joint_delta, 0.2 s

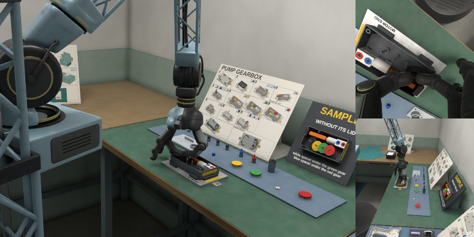R joints 27 40 20 125 -42 22 -78, 567 -101 38, -1 -3 -100, -27 96 -2, 4, tips 0 -15 158, 30 95 176, 0 12 160, -30 98 175. Torso joints 539. Camera -465 -759 579, 79 53 -32, 57 -82 5

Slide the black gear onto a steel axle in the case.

R500499500500500501500502t500499500i500500500m500501500r500501500
